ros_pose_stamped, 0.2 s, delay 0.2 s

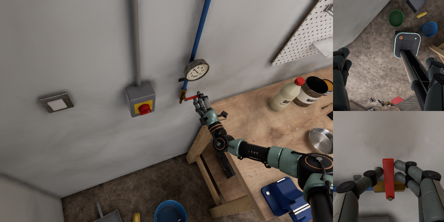R 424 -766 1095, 71 -70 0, 0 0 -100, 18, tips 0 -17 146, 12 17 147, -12 18 147. L 314 325 1302, 0 0 -100, 0 -100 0, 126, tips 0 75 145, 12 -74 147, -12 -74 147. Camera 409 -202 1865, 13 -49 -86, -91 -40 9
right_pose: {position: {x: 0.4244, y: -0.7661, z: 1.0954}, orientation: {x: -0.271, y: 0.652, z: -0.653, w: 0.274}}
right_gripper: {position: 0.0181}
right_thumb: {thumb_x: 0.0000, thumb_y: -0.0173, thumb_z: 0.1456}
right_index: {index_x: 0.0115, index_y: 0.0174, index_z: 0.1468}
right_middle: {middle_x: -0.0115, middle_y: 0.0183, middle_z: 0.1466}
left_pose: {position: {x: 0.3142, y: 0.3255, z: 1.3025}, orientation: {x: -1.000, y: 0.000, z: 0.001, w: 0.000}}
left_gripper: {position: 0.1261}
left_thumb: {thumb_x: 0.0000, thumb_y: 0.0751, thumb_z: 0.1454}
left_index: {index_x: 0.0115, index_y: -0.0741, index_z: 0.1465}
left_middle: {middle_x: -0.0115, middle_y: -0.0741, middle_z: 0.1465}

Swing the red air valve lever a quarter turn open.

right_pose: {position: {x: 0.4253, y: -0.7646, z: 1.0825}, orientation: {x: -0.196, y: 0.678, z: -0.619, w: 0.345}}
right_gripper: {position: 0.0000}
right_thumb: {thumb_x: 0.0000, thumb_y: -0.0006, thumb_z: 0.1385}
right_index: {index_x: 0.0115, index_y: 0.0057, index_z: 0.1426}
right_middle: {middle_x: -0.0115, middle_y: 0.0069, middle_z: 0.1424}
left_pose: {position: {x: 0.3136, y: 0.3258, z: 1.3025}, orientation: {x: -1.000, y: 0.000, z: 0.000, w: 0.000}}
